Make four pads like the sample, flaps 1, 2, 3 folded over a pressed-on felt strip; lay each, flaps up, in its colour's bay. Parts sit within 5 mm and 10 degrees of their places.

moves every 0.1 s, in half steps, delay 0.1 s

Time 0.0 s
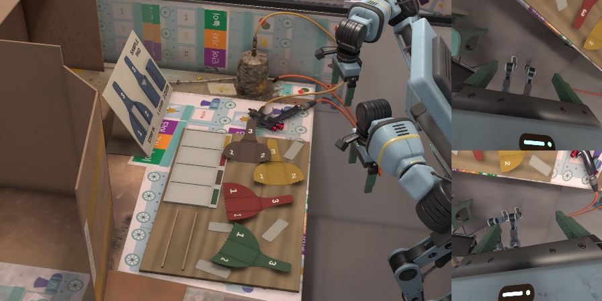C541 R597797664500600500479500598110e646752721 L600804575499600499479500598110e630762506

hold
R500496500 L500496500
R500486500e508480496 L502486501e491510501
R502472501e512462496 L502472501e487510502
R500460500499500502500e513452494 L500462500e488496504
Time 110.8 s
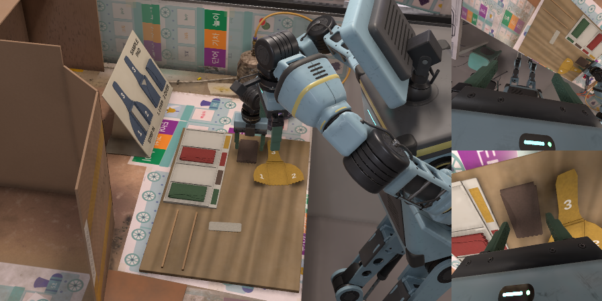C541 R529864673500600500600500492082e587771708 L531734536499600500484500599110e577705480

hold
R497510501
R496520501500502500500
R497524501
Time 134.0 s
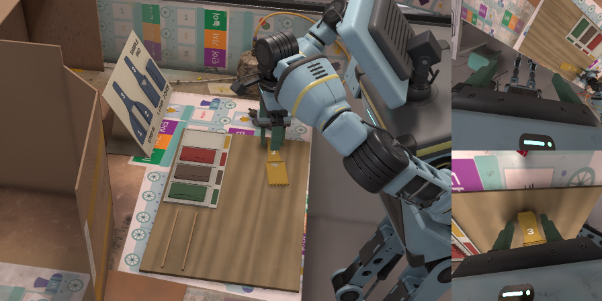C541 R550869681501599485600500506054e599759713 L531734536499600500484500599110e577705480

hold
R498498499500500500480
hold
R500500500
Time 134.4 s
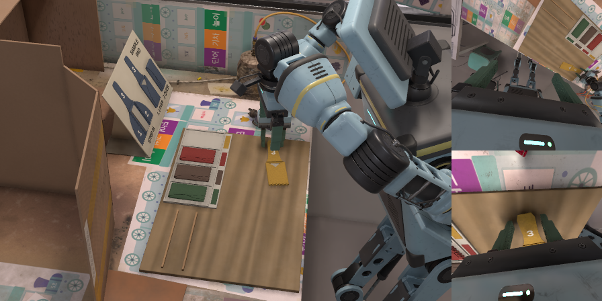C541 R549869681501599485600500506041e599759713 L531734536499600500484500599110e577705480

hold
hold
hold
R500498500504500501500
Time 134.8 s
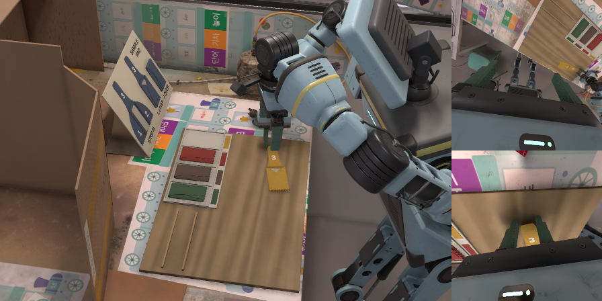C541 R550869681501599485600500506034e599759713 L531734536499600500484500599110e577705480

R501490498517500500500
R501478496530500500500
R502474494536500500500
R502474494538498501500
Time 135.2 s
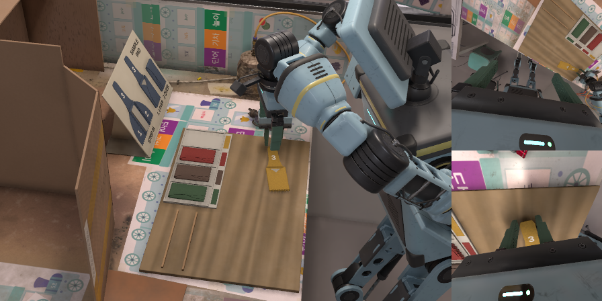C541 R550865681500600504600500506034e599760713 L531734536499600500484500599110e577705480

R501474492540498502500
R501476492540500502500
R500476489540500502500
R500478487538500501500
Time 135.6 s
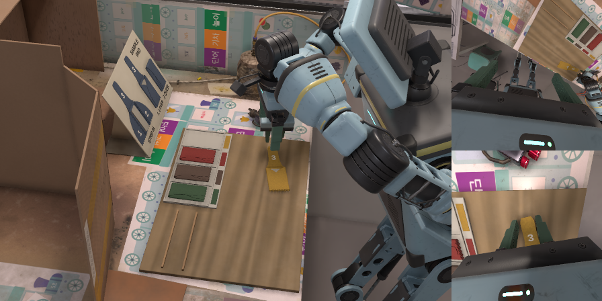C541 R550859679498594533600500506034e596769711 L531734536499600500484500599110e577705480

R501478485538500501500e473564480
R501478485540500502500
R500480483540498502500
R504484484538498501516
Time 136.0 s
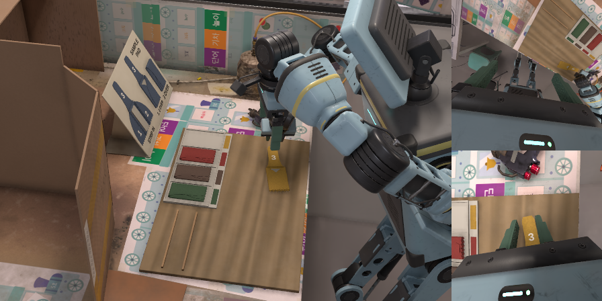C541 R550854676496583556600500506034e592779708 L531734536499600500484500599110e577705480

R502488490523500500500
hold
R502500501502500501500
R501502503498500499500
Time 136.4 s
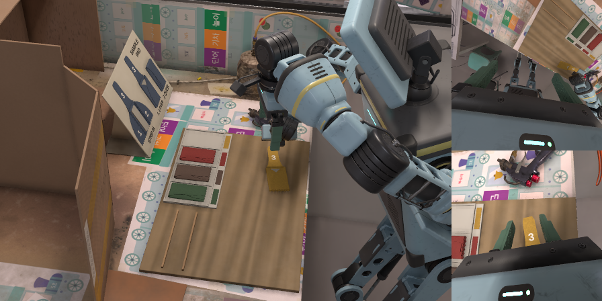C541 R550852674496574567600500506050e588789703 L531734536499600500484500599110e577705480

R502504513484500498500
R499504525469500497500
R499502527462500499500
R500502523460502498500
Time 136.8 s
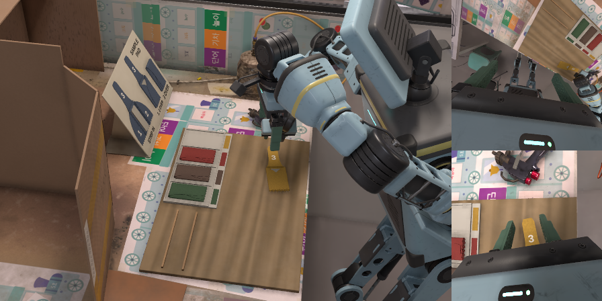C541 R550853678497584555600500507050e591781707 L531734536499600500484500599110e577705480

R500502517460502498500
R500500513460500498496
R497500508460500498500
R497500503460500498465
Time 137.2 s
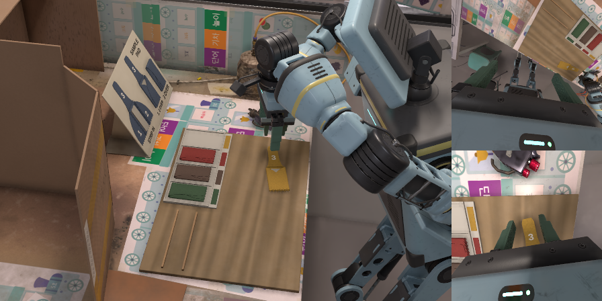C541 R550854682499597525600500507046e599759713 L531734536500600500484500599110e577705480

R498500499460502498500
R498498495464502500500
R497498497478500501500
hold
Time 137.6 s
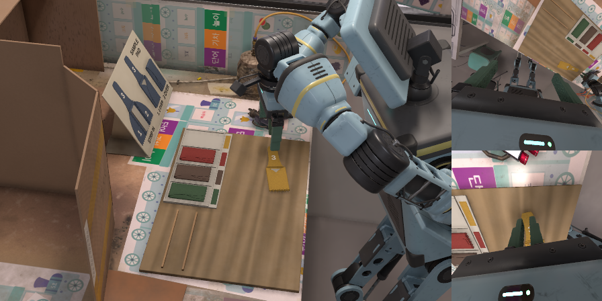C541 R550854681500600502600500506013e601751713 L531734536499600500484500599110e577705480

R500500500
hold
R501500496
R501492479
R502486458498500499506
